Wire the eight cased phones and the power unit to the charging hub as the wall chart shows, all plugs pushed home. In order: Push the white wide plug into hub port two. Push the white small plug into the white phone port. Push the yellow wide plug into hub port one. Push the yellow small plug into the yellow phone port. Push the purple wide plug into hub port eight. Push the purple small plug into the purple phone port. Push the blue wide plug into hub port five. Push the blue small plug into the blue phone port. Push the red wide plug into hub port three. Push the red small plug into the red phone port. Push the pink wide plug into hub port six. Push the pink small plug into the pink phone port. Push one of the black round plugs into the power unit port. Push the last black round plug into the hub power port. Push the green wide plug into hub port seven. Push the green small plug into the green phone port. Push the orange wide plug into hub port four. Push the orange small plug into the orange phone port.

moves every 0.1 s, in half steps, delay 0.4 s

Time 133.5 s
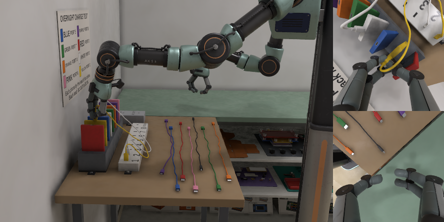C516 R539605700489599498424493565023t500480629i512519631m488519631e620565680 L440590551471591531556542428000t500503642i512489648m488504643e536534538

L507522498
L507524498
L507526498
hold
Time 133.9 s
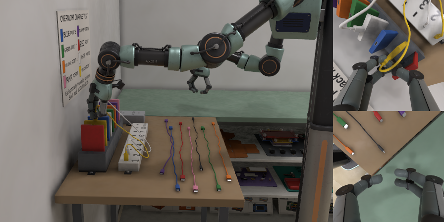C516 R540605700489599498424493565023t500480629i512519631m488519631e620565680 L440590550470590531555543429000t500503641i512488648m488504643e536534538

hold
L504512500499500497500
L502500501500500500500
L502498501
Lt500484490i500524489m500511493
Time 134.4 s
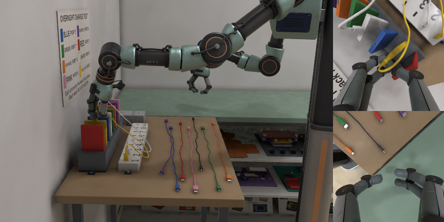C516 R540605700489599498424493565023t500480629i512519631m488519631e620565680 L440591550470590532555544429000t500502641i512487648m488504643e537534538

Lt500494497i500508497m500504498
Lt500501500i500499500m500499500
Lt500502500i500498500m500498500
Lt500503500i500497500m500498500
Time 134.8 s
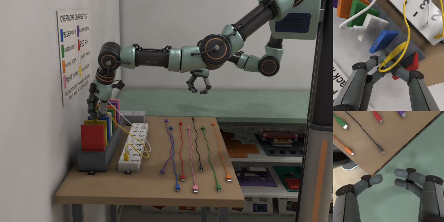C516 R539605700489599498424493565023t500480629i512519631m488519631e620565680 L440590550470590532555544429000t500502641i512488648m488504642e537534537

Lt500504500i500497499m500497500
Lt500510502i500494498m500485502
Lt500512503i500496498m500482503
Lt500512504i500499499m500483504
